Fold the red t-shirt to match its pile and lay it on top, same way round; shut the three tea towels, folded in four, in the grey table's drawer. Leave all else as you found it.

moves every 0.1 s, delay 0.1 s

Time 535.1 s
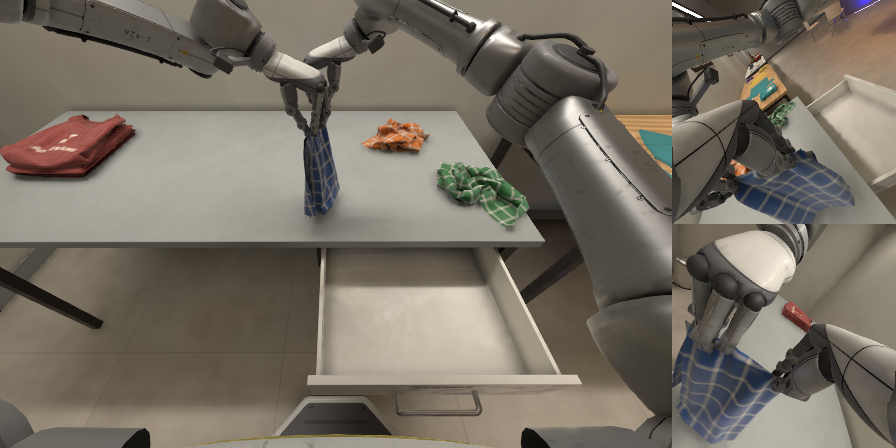C549 R485565409485599502402485513000t517539635i525554636m506554636r488552631e564531335 L484565379515599499401515501000t516462635i524448635m506446635r489449632e402495316 E500549

Rt502520493 Lt502479493
Rt502520493 Lt502479493
Rt502520493 Lt502479493
Rt502520493 Lt502479493
Rt502520493 Lt502479493
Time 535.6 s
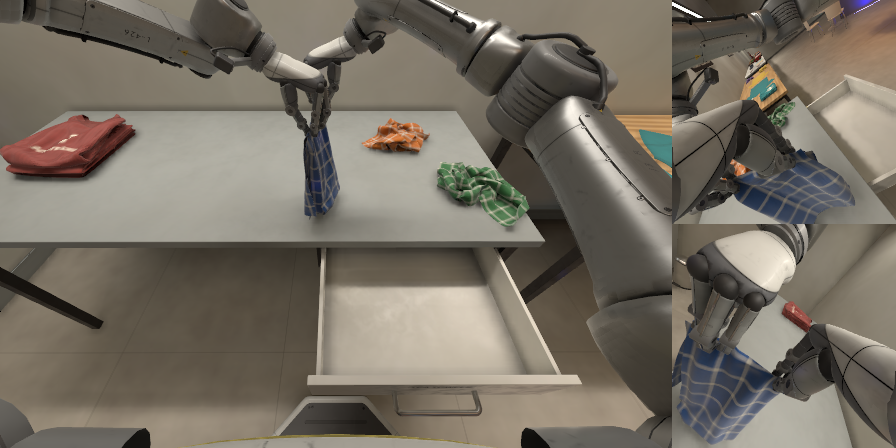C549 R485565409485599502402485513000t517539635i525554636m506554636r488552631e564531335 L484566379515599499401515501000t516462635i524448635m506446635r489449632e402495316 E500549

Rt502520493 Lt502479493
Rt502520493 Lt502479493
Rt502520493 Lt502479493
Rt502520493 Lt502479493
Rt502520493 Lt502479493 B499500500
Rt502520493 Lt502479493 B492497500
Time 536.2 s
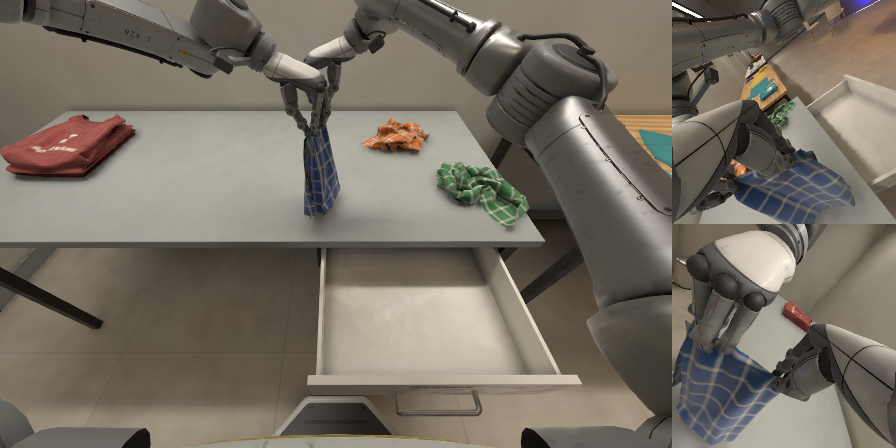C549 R485565409485599502402485513000t517539635i525554636m506554636r488552631e564531335 L484566379515599499401515501000t516462635i524448635m506446635r489449632e402495316 E500549

Rt502520493 Lt502479493 B480492500
Rt502520493 L502497495t502479493 B467487501
Rt502520493 Lt502479493 B456484501
Rt502520493 Lt502479493 B448481501
Rt502520493 Lt502479493 B443479501
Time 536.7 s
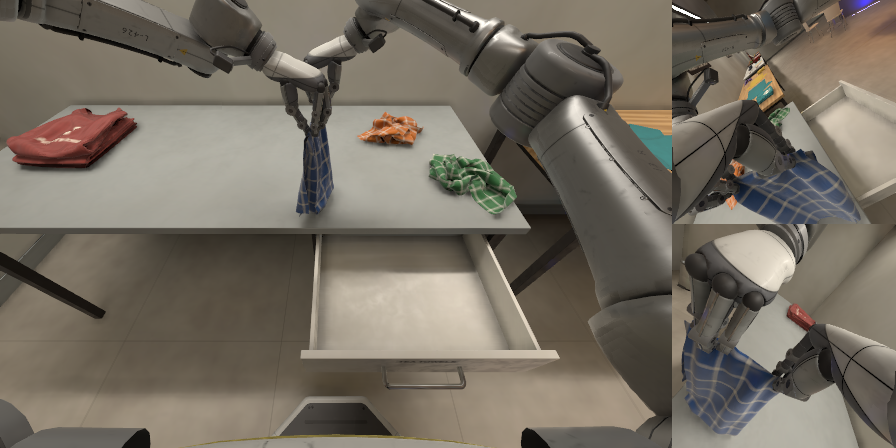C549 R486565409485599502402485513000t517539635i525554636m506554636r488552631e565531334 L484565378515599499401515501000t516462635i524448635m506446635r489449632e402494315 E500549

Rt502520493 Lt502479493 B443479501
Rt502520493 Lt502479493 B446480501
Rt502520493 Lt502479493 B452482501
Rt502520493 Lt502479493 B461485501
Rt502520493 Lt502479493 B472490500
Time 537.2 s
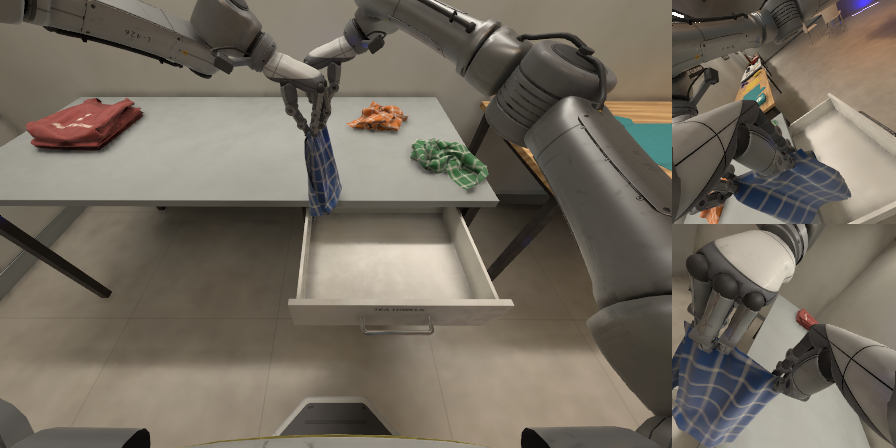C549 R485565410485599502402485513000t517539635i525554636m506554636r488552631e563531336 L484565379515599499401515501000t516462635i524448635m506446635r489449632e402495318 E500549

Rt502520493 Lt502479493 B486495500
Rt502520493 Lt502479493
Rt502520493 Lt502479493
Rt502520493 Lt502479493
Rt502520493 Lt502479493
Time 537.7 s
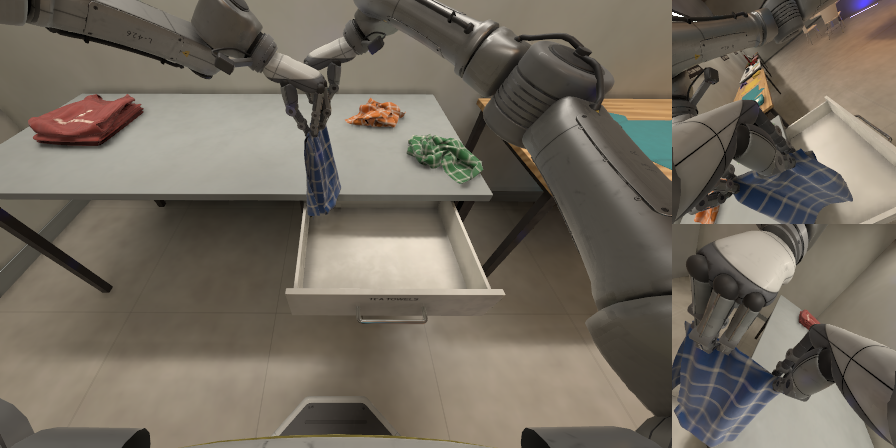C549 R485566410485599501402485513000t517539635i525554636m506554636r488552631e564531334 L484566379515599499401515501000t516462635i524448635m506446635r489449632e402495315 E500549

Rt502520493 Lt502479493
Rt502520493 Lt502479493
Rt502520493 Lt502479493
Rt502520493 Lt502479493
Rt502520493 Lt502479493
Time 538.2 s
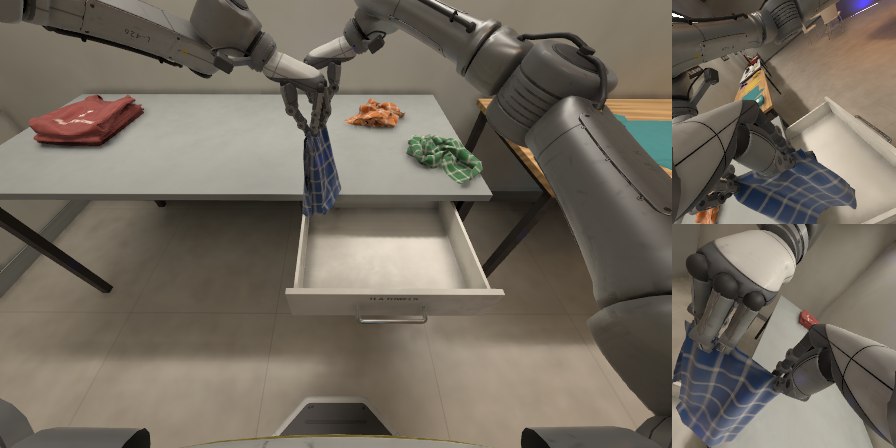C549 R485565410485599502402485513000t517539635i525554636m506554636r488552631e564531335 L484566379515599499401515501000t516462635i524448635m506446635r489449632e402495316 E500549

Rt502520493 Lt502479493
Rt502520493 Lt502479493
R501500496t502520493 L501500497t502479493
R501505493t502520493 L501504493t502479493
R502509488t502520493 L501509488t502479493
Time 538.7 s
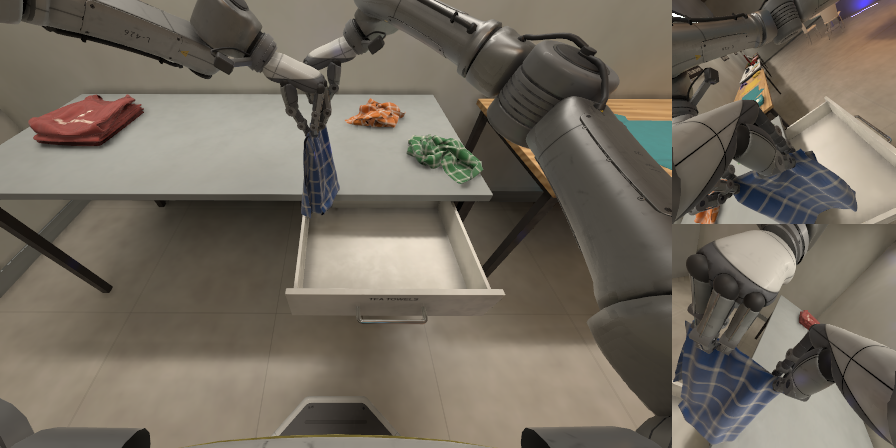C549 R485566408485599502402485513000t517539635i525554636m506554636r488552631e566532335 L484566378515599499401515501000t516462635i524448635m506446635r489449632e402495316 E500549

R502514481t502520493 L502514482t502479493
R502518476t502520493 L503518477t502479493
R503519475t502520493 L503519475t502479493
R503519476t502520493 L502519476t502479493
R502520476t502520493e519510495 L502519476t502479493
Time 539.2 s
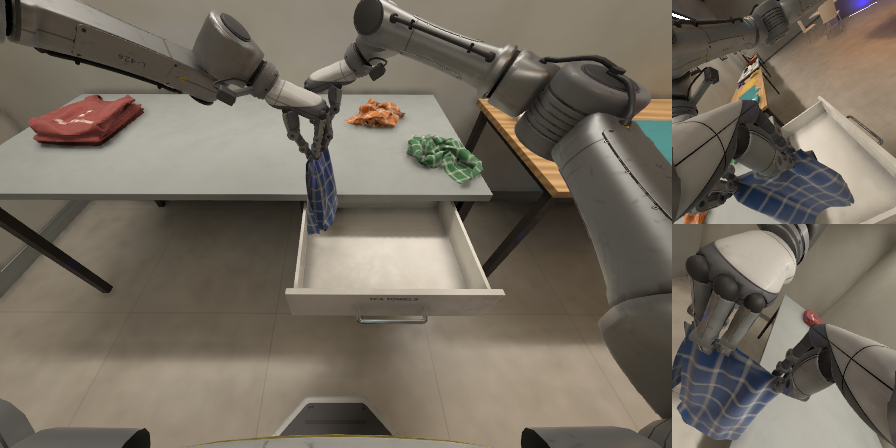C549 R486575399485599502402485513000t517539635i525554636m506554636r488552631e576536333 L485575369515599499401515501000t516462635i524448635m506446635r489449632e397496315 E500549

R502520475t502520493e518508495 L502519476t502479493
R502520475t502520493e515508496 L502519476t502479493
R502518477t502520493 L503518477t502479493
R502514482t502520493 L502514481t502479493
R501509487t502520493 L501509487t502479493
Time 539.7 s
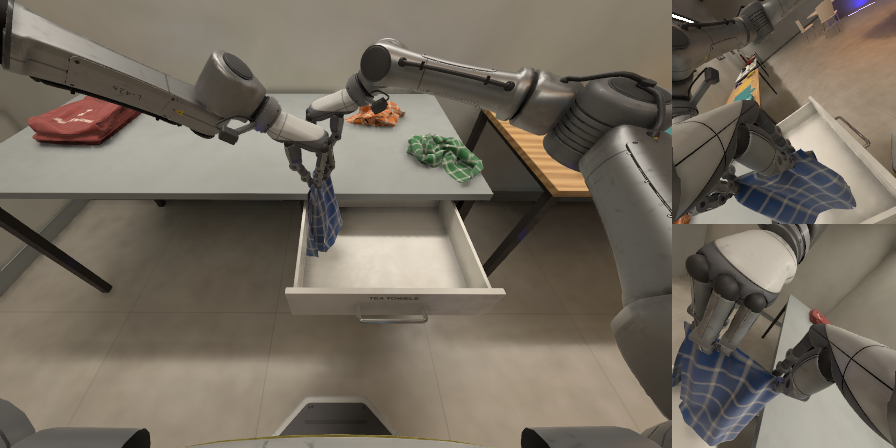C549 R487585386485599502402485513000t517539635i525554636m506554636r488552631e588539330 L486585356515599499401515501000t516462635i524448635m506446635r489449632e392500314 E500549

R501505493t502520493 Lt502479493
Rt502520493 Lt502479493
Rt502520493 Lt502479493
Rt502520493 L501499498t502479493
Rt502520493 L501499498501500500500t502479493
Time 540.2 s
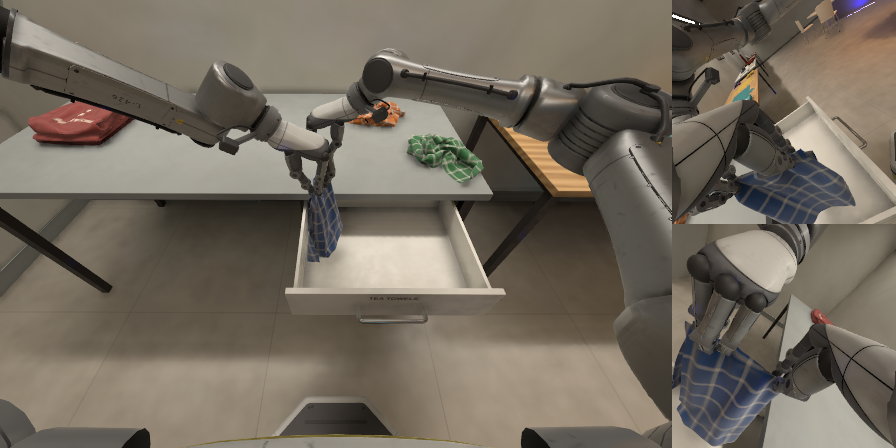C549 R487586385485599502402485513000t517539635i525554636m506554636r488552631e589540329 L486586355515599499401515501000t516462635i524448635m506446635r489449632e391500314 E500549

Rt502520493 Lt502479493
Rt502520493 Lt502479493
Rt502520493 Lt502479493
Rt502520493 Lt502479493
Rt502520493 Lt502479493
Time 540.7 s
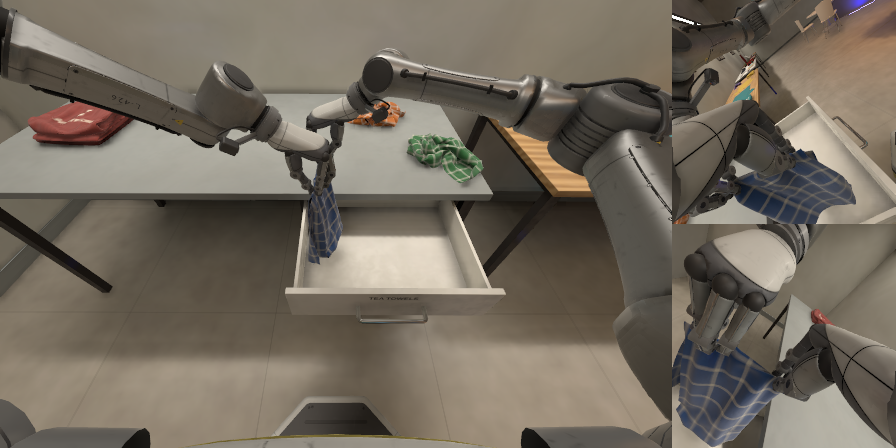C549 R487586385485599502402485513000t517539635i525554636m506554636r488552631e589540329 L486586355515599500401515501000t516462635i524448635m506446635r489449632e391500314 E500549

Rt502520493 Lt502479493
Rt502520493 Lt502479493
Rt502520493 Lt502479493
Rt502520493 Lt502479493
Rt502520493 Lt502479493
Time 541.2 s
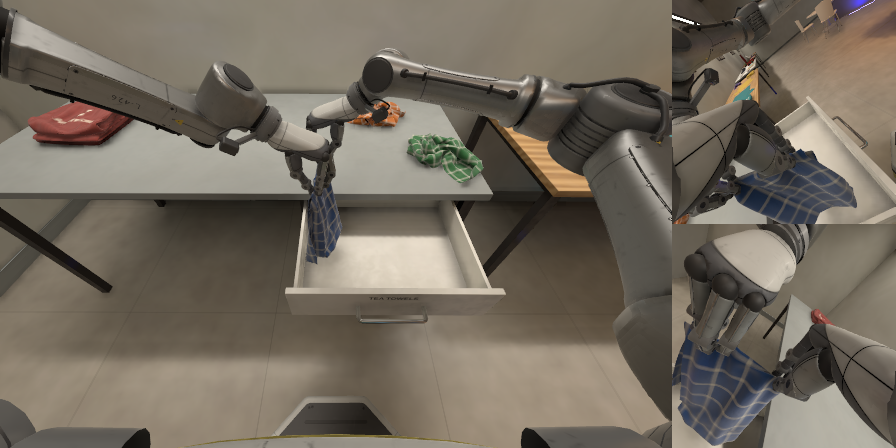C549 R487586385485599502402485513000t517539635i525554636m506554636r488552631e589540329 L486586355515599500401515501000t516462635i524448635m506446635r489449632e391500314 E500549

Rt502520493 Lt502479493
Rt502520493 Lt502479493
Rt502520493 Lt502479493
Rt502520493 Lt502479493
Rt502520493 Lt502479493
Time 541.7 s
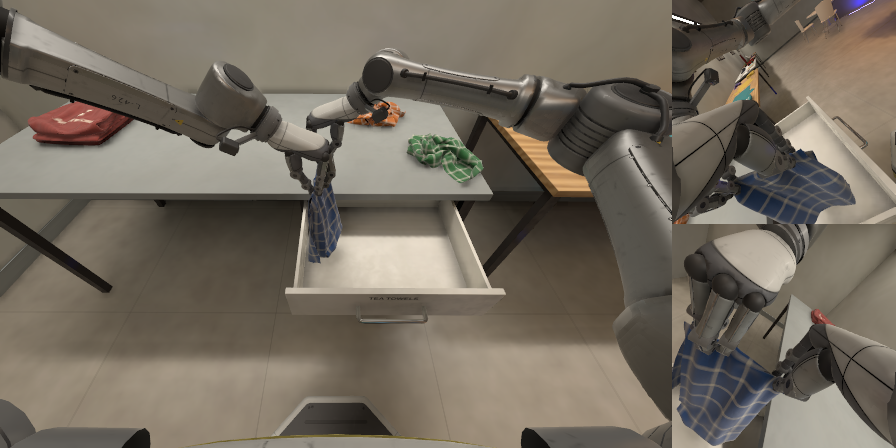C549 R487586385485599502402485513000t517539635i525554636m506554636r488552631e589540329 L486586355515599500401515501000t516462635i524448635m506446635r489449632e391500314 E500549

Rt502520493 Lt502479493
R500504498t502520493 L500504499t502479493
R500510498t502520493 L500510498t502479493
R501518499t502520493 L501518498500500501500t502479493
R502524499500499500500t502520493 L502524498t502479493
R502526499500498500500t502520493 L503526498500500502500t502479493
R502525498t502520493 L503525498t502479493
